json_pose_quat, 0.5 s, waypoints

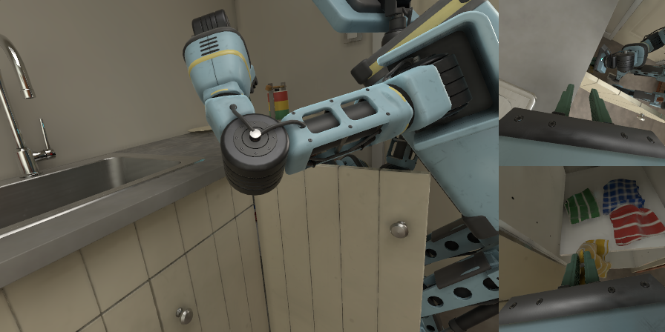R 473 67 672, 72 6 -69, 8 -100 0, 10. L 474 253 1011, 8 -46 -88, -98 -17 0, 30. Base. Camera 99 819 1064, 53 -80 -26, -85 -52 -12
{"right": {"position": [0.473, 0.067, 0.672], "rotation": [0.015, -0.919, -0.038, -0.393], "gripper": 0.010}, "left": {"position": [0.474, 0.253, 1.011], "rotation": [0.156, 0.743, -0.624, 0.185], "gripper": 0.030}, "base": [0.000, 0.000, 0.000]}

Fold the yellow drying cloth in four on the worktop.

{"right": {"position": [0.421, 0.055, 0.683], "rotation": [0.025, -0.927, -0.056, -0.370], "gripper": 0.006}, "left": {"rotation": [0.154, 0.745, -0.622, 0.187]}}
